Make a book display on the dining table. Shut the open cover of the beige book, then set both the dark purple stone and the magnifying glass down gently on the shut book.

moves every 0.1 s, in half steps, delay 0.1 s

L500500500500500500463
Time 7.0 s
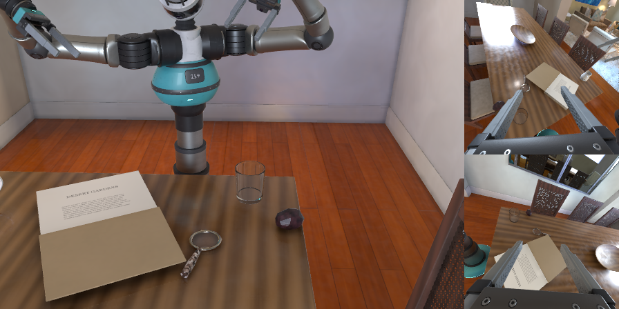C528 R396574531573559465479471407080e348585600 L505565550450559437414472542080e568582613

L497508496500498502500
L494518489503496504500
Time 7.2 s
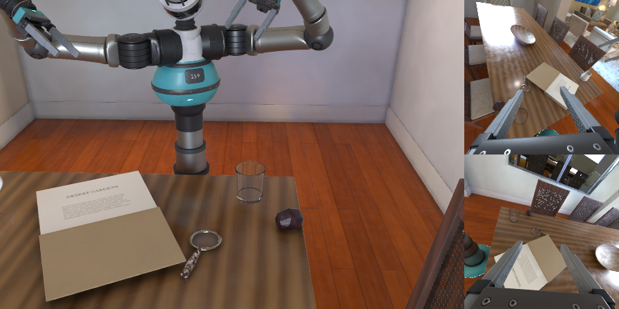C528 R396574531573559465479471407080e348585600 L505565550450559437414471542072e568582613

L488542473507490509500
L478570459512484514500
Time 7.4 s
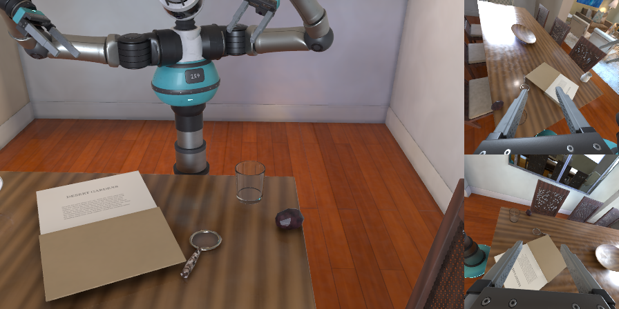C528 R396574531573559465479471407080e348585600 L504568548450559437413469539054e568583613

L468590446515478520500
L463598441515476522500
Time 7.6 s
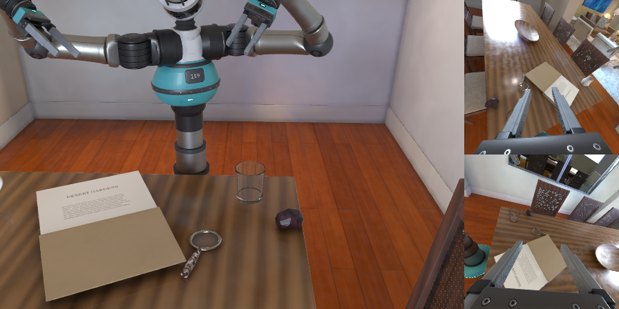C528 R396574531573559465479471407080e348585600 L501577543451560436413462531043e568587612

L461602441516476524500
L461604441516476524500
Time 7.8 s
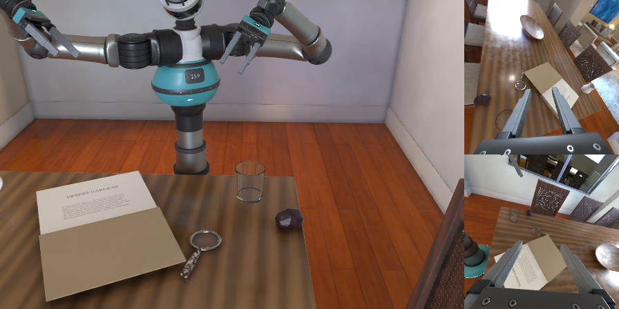C528 R396574531573559465479471407080e348585600 L497588536452559435414452520043e567592609

L461602441516476524500
L459602441516474524500
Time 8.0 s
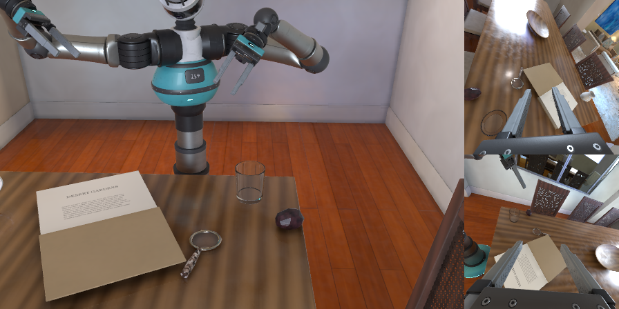C528 R396574531573560465479471407080e348585600 L492600530452559435418444509043e565599606

L459604441516474524500
L459604441516476524500
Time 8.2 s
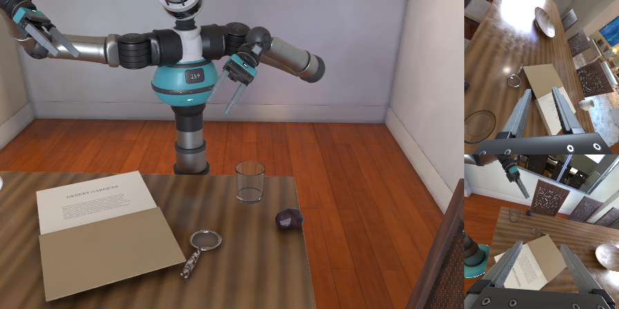C528 R396574531573560465479471407080e348585600 L488611523453558434423436498043e562606603

L458604443516476524500
L458604443516474524500
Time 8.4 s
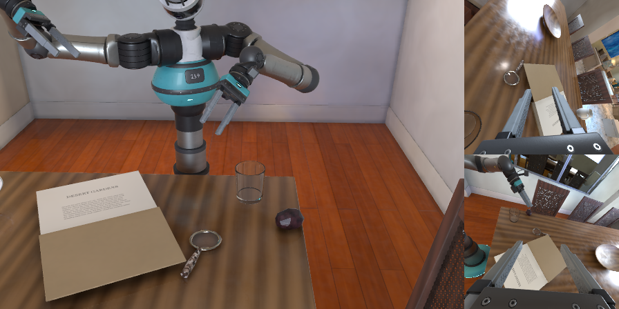C528 R396574531573560465479471407080e348585600 L483623517454558433430430487043e557613600

L456604444516474524500
L456604446514474524500
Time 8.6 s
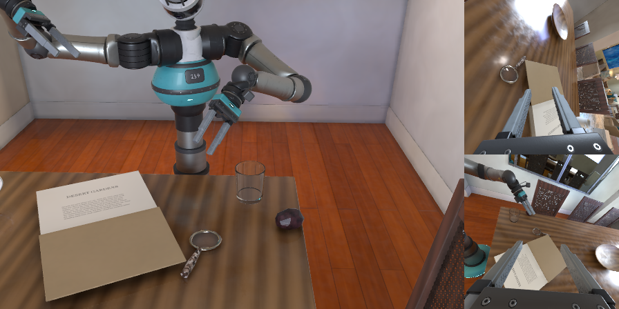C528 R396574531573560465479471407080e348585600 L478634510455558432439425476043e551621597

L456604446514474524500
L458604447514476524500e430552488
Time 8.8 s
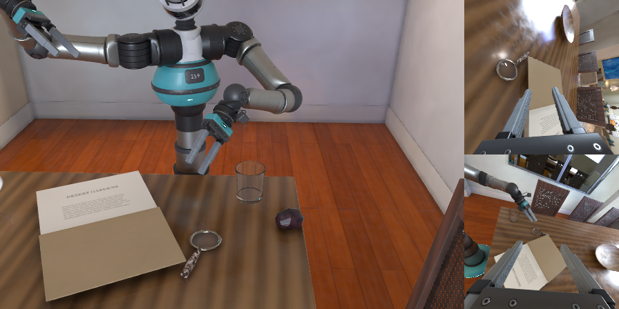C528 R396574531572560465479471407080e348585600 L473646505456558431449421467043e544628595

L461596451513478520500e434540487
L466584458510482517500e436532489
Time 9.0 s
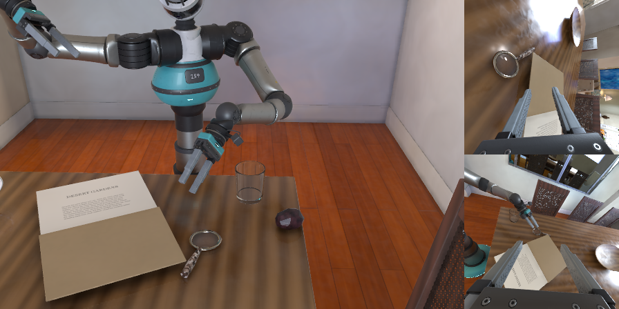C528 R396574531573560465479471407080e348585600 L468658499456557431459419458043e536634594

L471568468506488511500e446524491
L478552475503492508500
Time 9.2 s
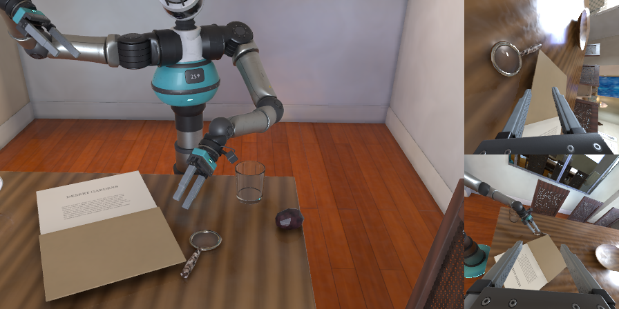C528 R396574531573560465479471407080e348585600 L464666495457557430466418453043e529638593

L485536482503494504500
L492522489502496502500
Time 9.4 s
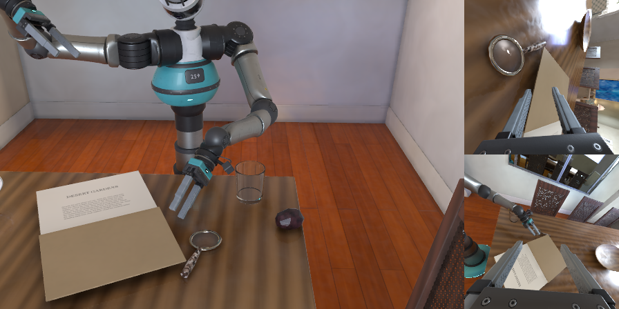C528 R396574531573560465479471407080e348585600 L462671493457557430469418452043e524640592

L497510494
hold
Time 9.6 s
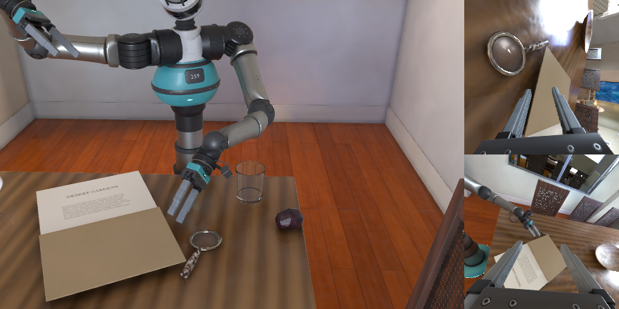C528 R396574531573559465479471407080e348585600 L461673492458557430470418451043e522640591

hold
hold
L499504496
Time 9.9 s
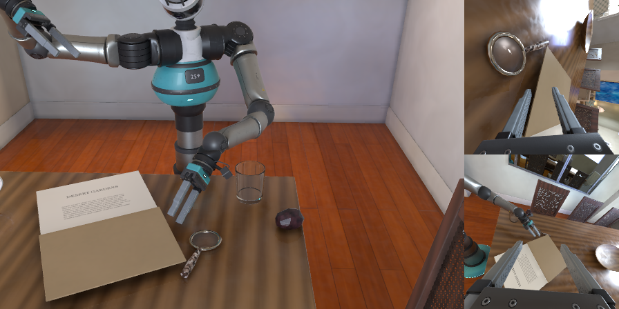C528 R396574531573559465479471407080e348585600 L461674492458557430470418451043e522640591

L499510494
L496518488
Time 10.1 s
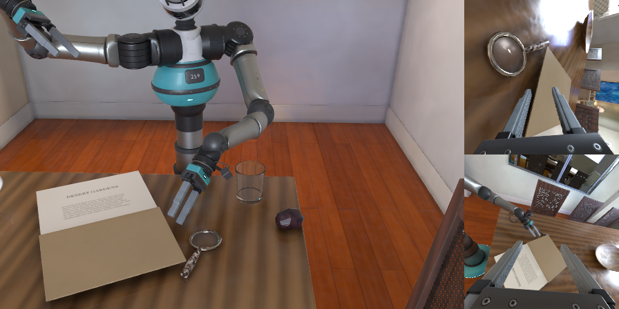C528 R396574531573559465479471407080e348585600 L461674491458558430470418451043e521640591

L496526484
L493524479
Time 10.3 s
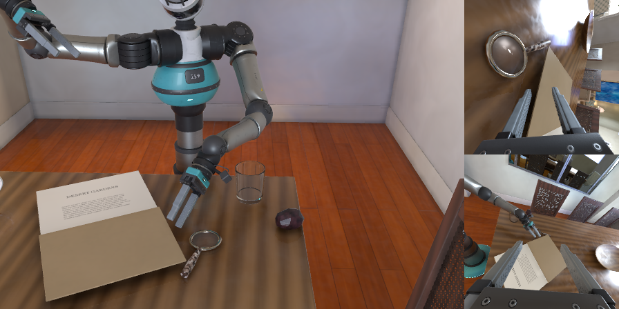C528 R396574531573559465479471407080e348585600 L461677490458558430470418451043e520640590

L488516475
L486506474498502498500
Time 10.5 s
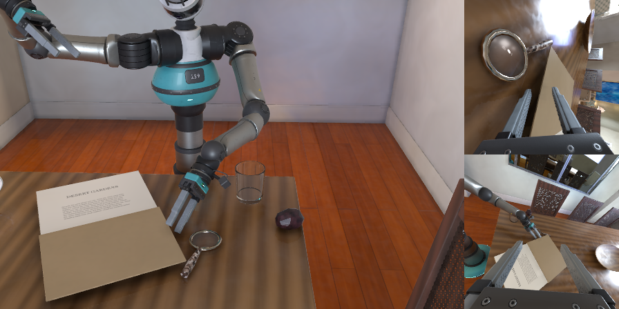C528 R396574531573559465479471407080e348585600 L460679487458557430470418451043e518639589

L483498478495506495500
L482480488488516484500
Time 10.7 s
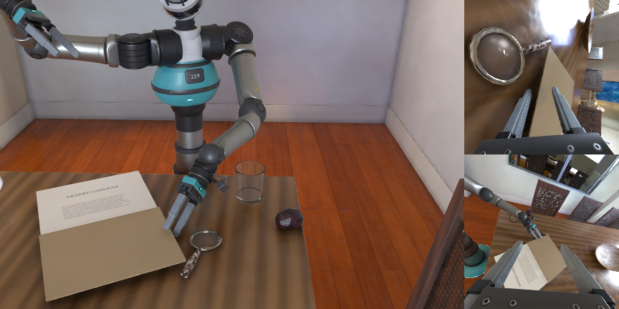C528 R396574531573559465479471407080e348585600 L458679484458557430469418452043e515638587

L482466501480526473500
L485452508471538464500
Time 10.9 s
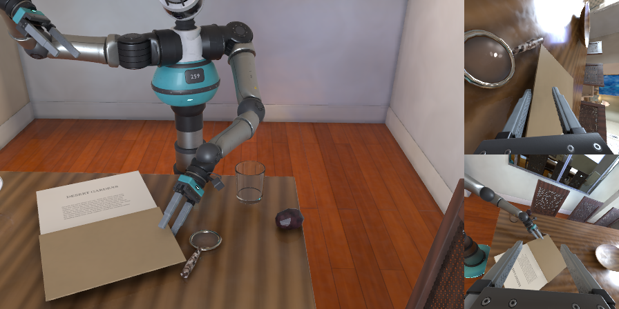C528 R396574531573559465479471407080e348585600 L456677484457557430459418459044e513636585

L482442513462548459500e543464488
L480440519458550458500e549460487
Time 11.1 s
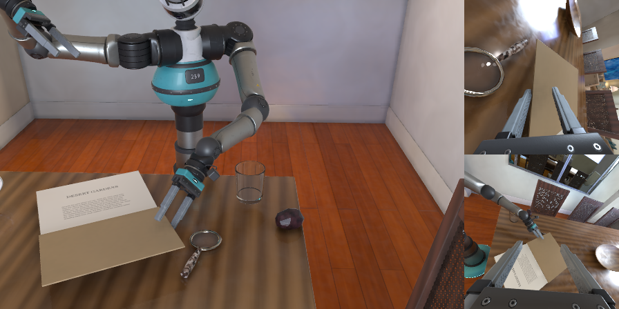C528 R396574531573559465479471407080e348585600 L455671485454555430442422477044e516633584

L481442525458550458500
L482446533456550458500
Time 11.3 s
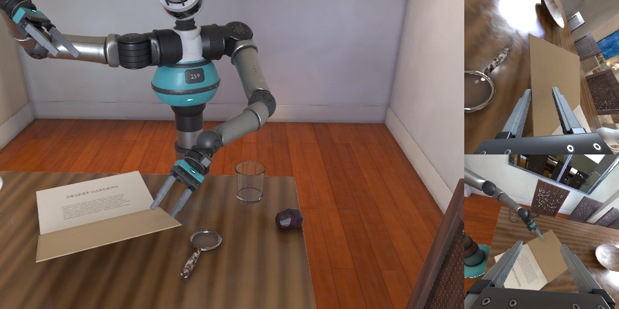C528 R396574531573559465479471407080e348585600 L453665487450551430428431501043e522629583

L483446539453550456500
L480452547454548458500
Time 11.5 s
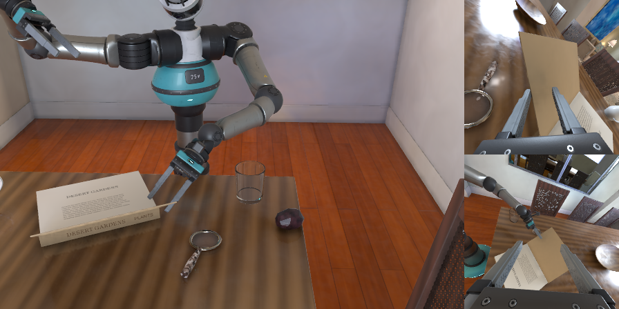C528 R396574531573559465479471407080e348585600 L451659491445548432420446526043e527625582

L477458554454548458500e540452498
L472466561454548458500e534450497
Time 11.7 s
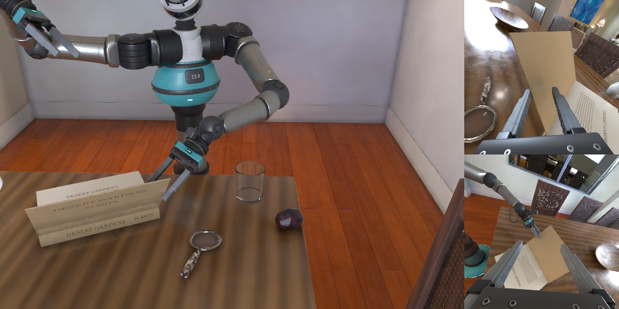C528 R396574531573559465479471407080e348585600 L449654496441546434419465548043e532621582

L467472567454548458500e528454498
L465484578454548460500
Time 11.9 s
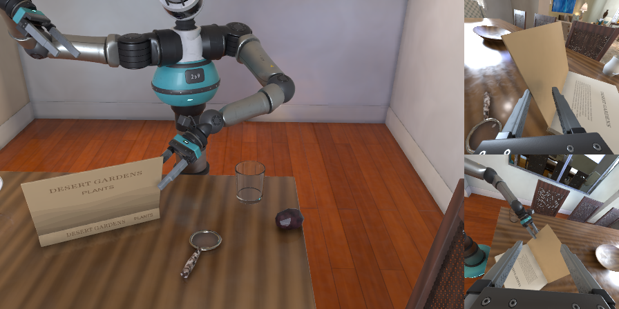C528 R396574531573559465479471407080e348585600 L446650503436544437426488566043e535615582

L463496584456550460500
L464510586456550460500
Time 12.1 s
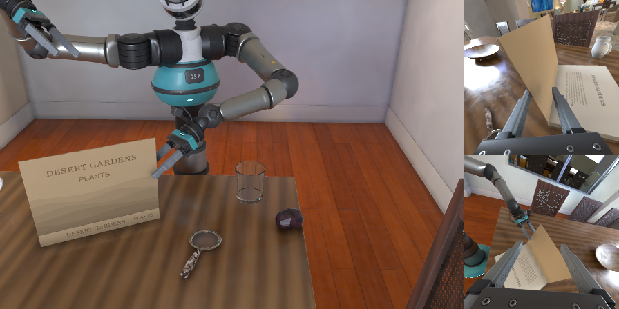C528 R396574531573559465479471407080e348585600 L442649511432544441440512579043e538612582

L463524584456550460500e502488498
L463542578456550460500e494508499
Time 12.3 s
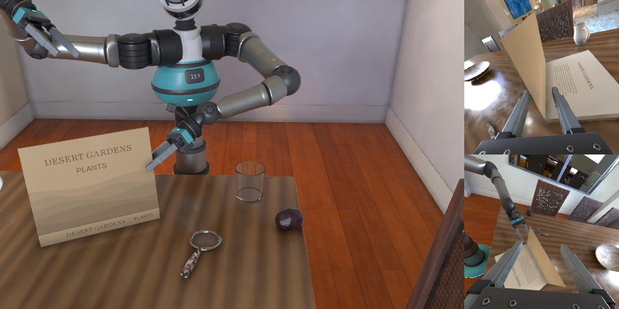C528 R396574531573559465479471407080e348585600 L438650521428545447459534585043e540609582

L461554570456550460500e483514494
L466562557456552460500e477514491
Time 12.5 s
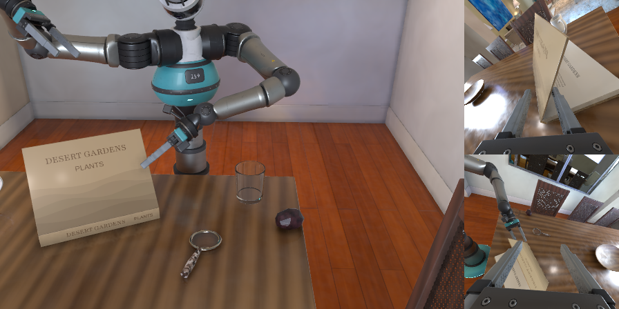C528 R396574531573559465479471407080e348585600 L434656529426548453482553583043e539610582

L472564546456552460500e474508488
L480562533454550464500e474500486
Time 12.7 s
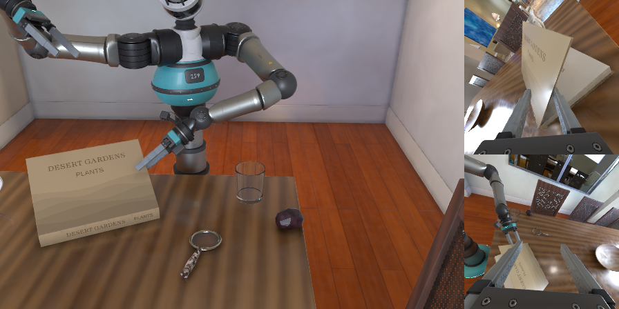C528 R396574531573559465479471407080e348585600 L430662535425552459506567574043e537612581

L487554522453550466500e474496486
L496532515451546471500e487496492
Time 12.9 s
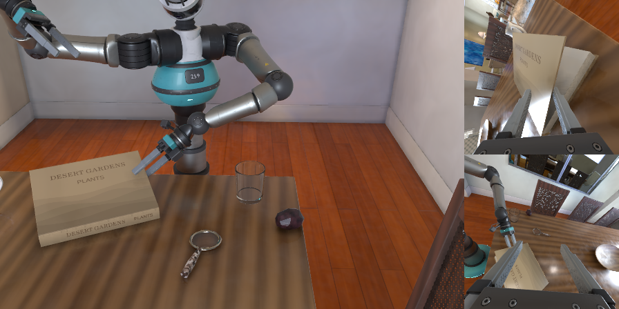C528 R396574531573559465479471407080e348585600 L428669538425555464528576558043e534612580

L503514510456538476500e500496498
L512504510469526484500e511498505
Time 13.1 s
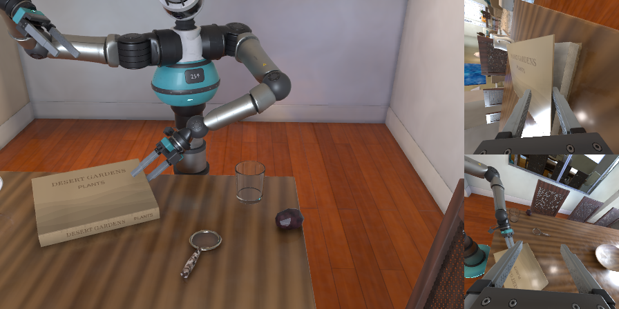C528 R396574531573559465479471407080e348585600 L428672540425557466545581537043e532612579

L520502509482514490500e518506512
L524502511
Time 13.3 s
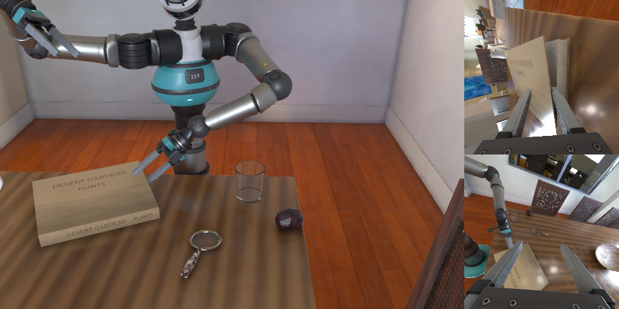C528 R396574531573559465479471407080e348585600 L429672541425557467552582525043e533612579

L526500512
L530488514
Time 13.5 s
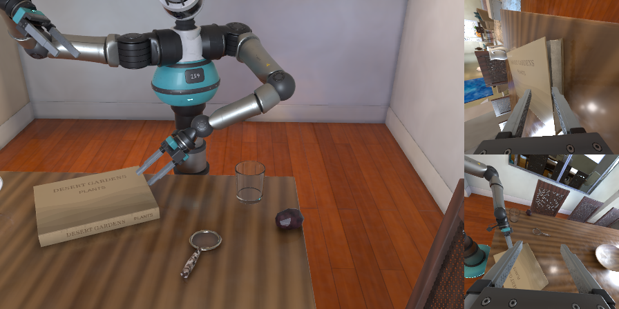C528 R396574531573559465479471407080e348585600 L432673542425558467553582523043e536613581

L534478515
L528478512
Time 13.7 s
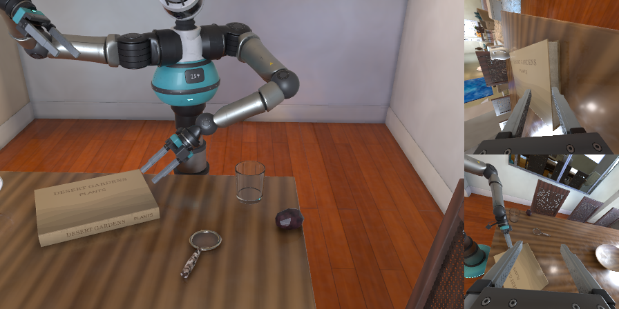C528 R396574531573559465479471407080e348585600 L435671544425558467552582523043e539612583

L517484508
L507492503
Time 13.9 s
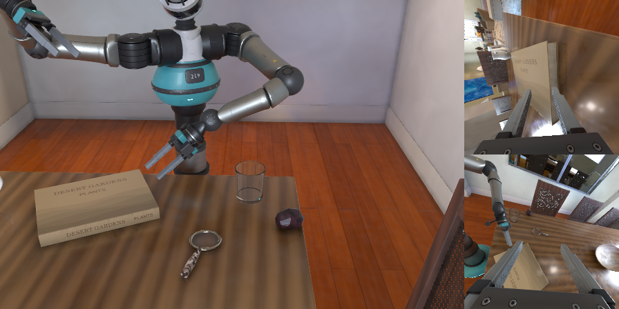C528 R396574531573559465479471407080e348585600 L438668545425557466552582524043e542610584

L502498502
hold
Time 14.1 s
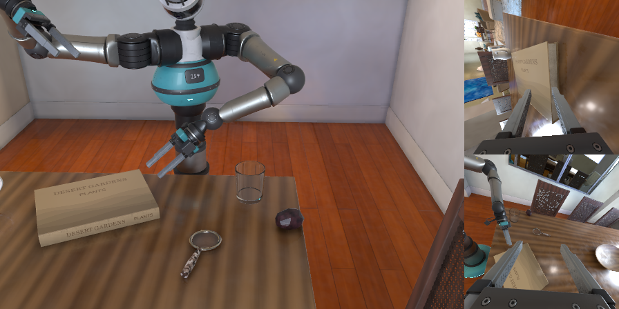C528 R396574531573559465479471407080e348585600 L439668545425558467552582524043e543609585

hold
R512508496 L510492503
R525520494502498500500 L523486509
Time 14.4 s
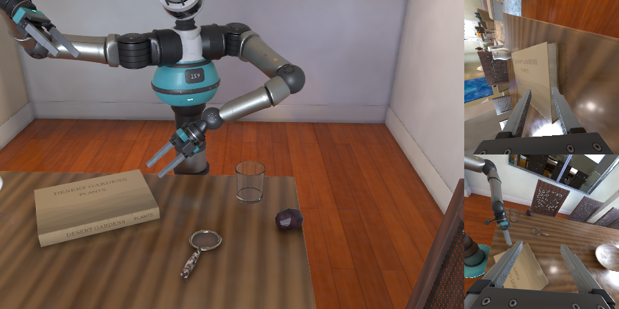C528 R396574531573559465479471407080e348585600 L439668545425558467552582524043e543609585

R553540486504498497500 L546486522
R578558481504498497500 L559492530
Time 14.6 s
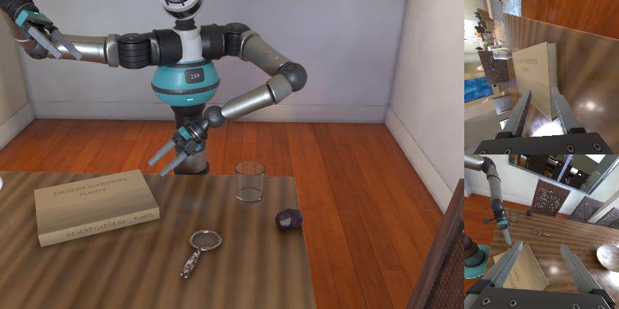C528 R399576530573560466480472406080e348585600 L441666546425558467552582524043e546607586

R594568477504496499500 L550500527
R599572474506496497500 L531508520
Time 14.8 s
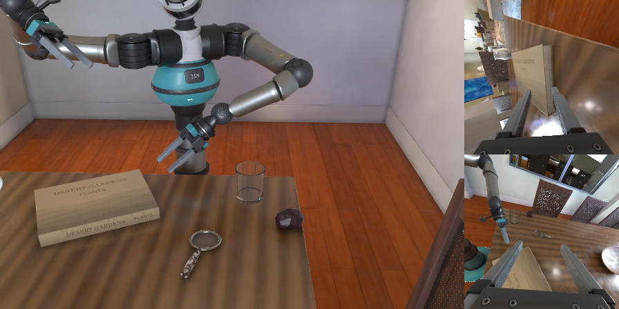C528 R407582528574560468480474406080e348586600 L448665549425558466552582524043e551605590

R603576473506496497500 L514506510
R606572475506496497500 L503502504
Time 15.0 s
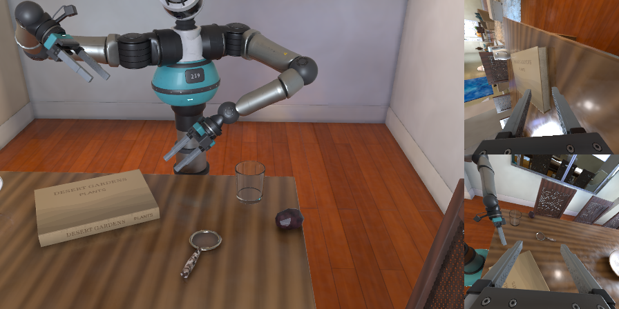C528 R418590525575560470482476405080e348586597 L452666552425558466552582523043e554605593

R606572475506496497500
R605572473506496497500
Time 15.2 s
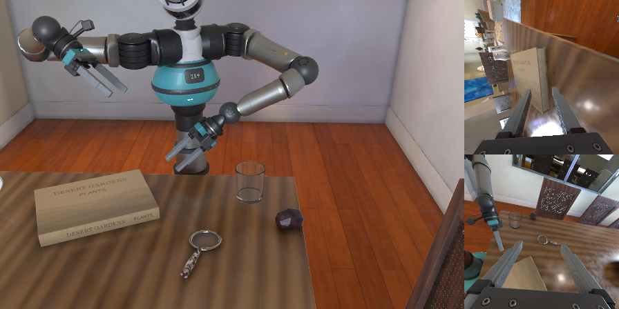C528 R430598523576560473483478404080e349586591 L452666552425557467552582524043e555605594

R608572475506496497500
R608572475506496497500
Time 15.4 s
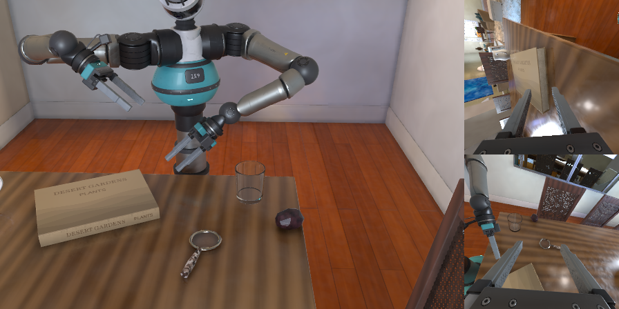C528 R441606520577560476484481403080e351586583 L452666552425558467553582524043e555605594

R607572475506496499500
R606572475504496499500
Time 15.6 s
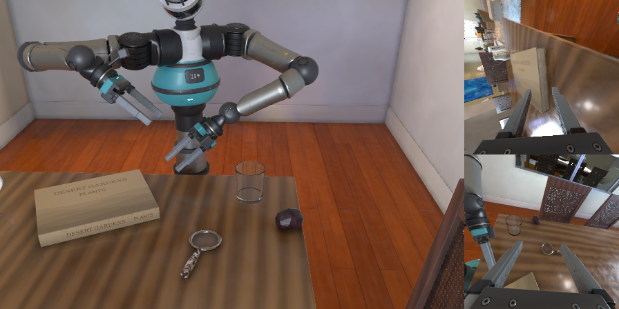C528 R453614517578559479486483402080e355589573 L452666552425558467553582524043e555605594

R606572477504498497500
R608570479506498497500
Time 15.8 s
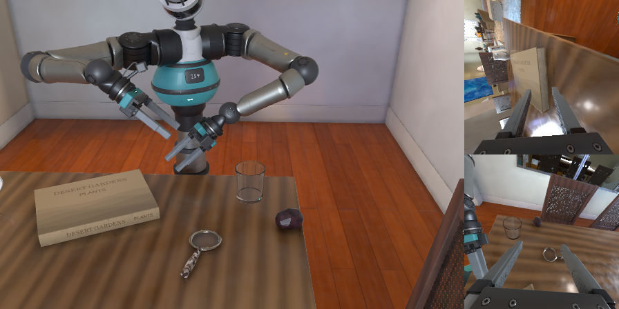C528 R464622515578560482488486402080e361594562 L452666552425558467553582524043e555605594

R608570479506496499500e580544426
R608570479506496499500e586542435
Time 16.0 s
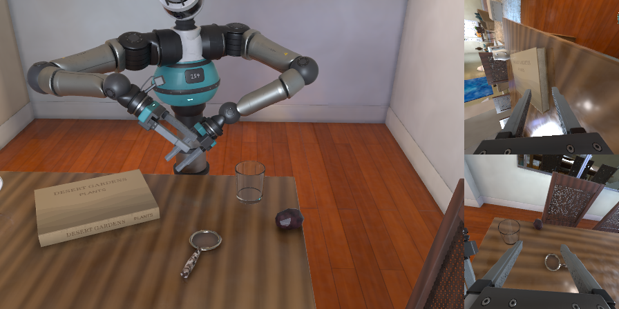C528 R476630513579559484489488401080e369599553 L452666552425558467553582524043e555605594

R608570481504498497500e593544444
R607574483504498497500e598546454
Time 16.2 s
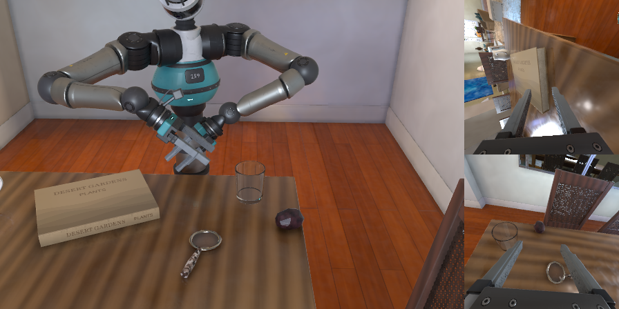C528 R488637511580559487491491401080e378604546 L452666552425558467553582524043e555605594

R607572483506496499500
R607572483506496499500
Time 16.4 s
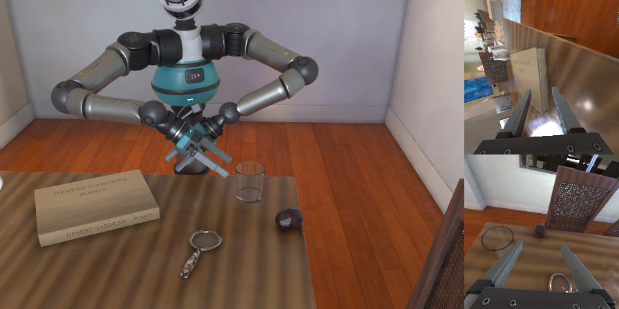C528 R500645509581558489492493401080e389609541 L452666552425558467553582524043e555605594

R603570485504498499500
R595564486504498499500
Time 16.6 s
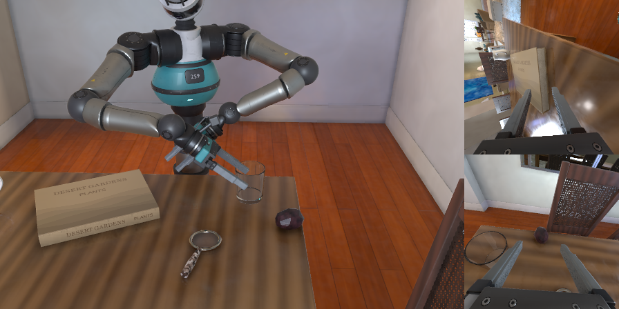C528 R512653507581558492494495400080e401614538 L452666552425558467553582524043e555605594

R581552488504498499500
R565544491
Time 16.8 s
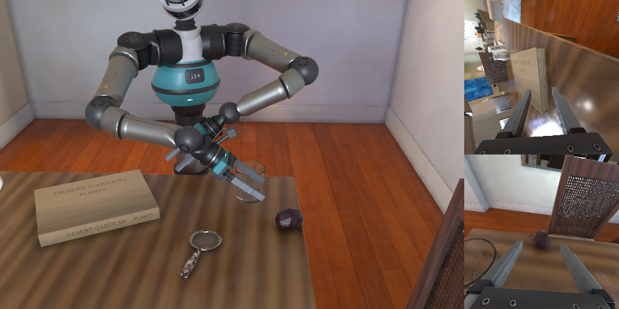C528 R522660506581558494495497400080e412618537 L452666552425558467553582524043e555605594

R551536493502500498500
R544530494
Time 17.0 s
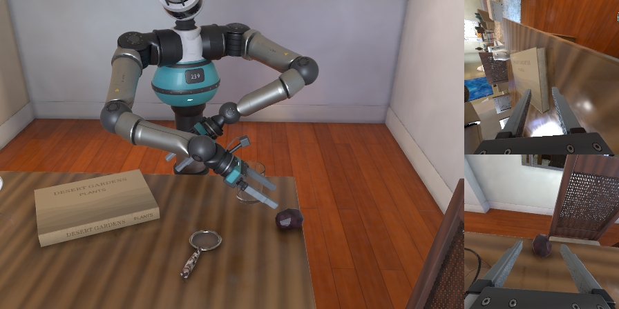C528 R530665505581558496496499400080e421621538 L452666552425558467553582524043e555605594

R530520496502500500500
R518512497
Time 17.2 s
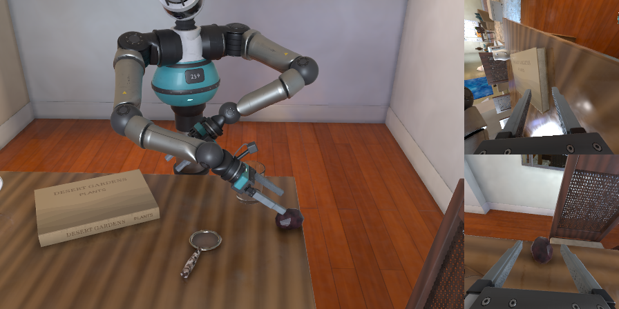C528 R534668505582557496496499400080e427623539 L452666552425558467553582524043e555605594

hold
R502502500500500500500
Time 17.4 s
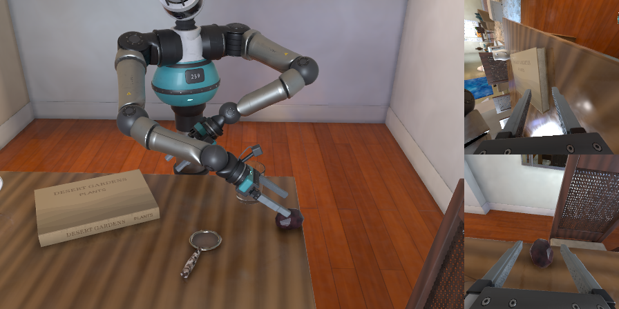C528 R537670505582557497496500400080e430624540 L452666552425558467552582524043e555605594

hold
R500500500
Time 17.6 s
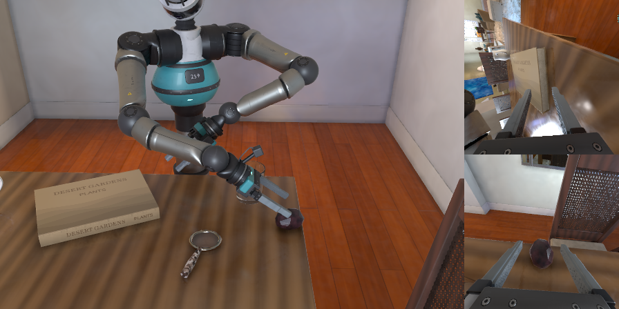C528 R537670505582557497496500400080e430624540 L452666552425558467552582524043e555605594

hold
R502506498
R508514499
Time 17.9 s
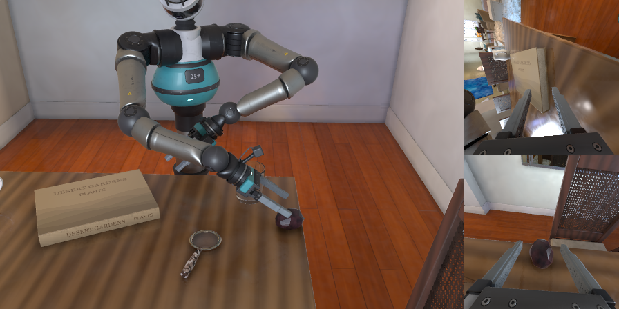C528 R537670504582557497496500400080e430624540 L452666552425558467552582524043e555605594

R514528500
R520540497
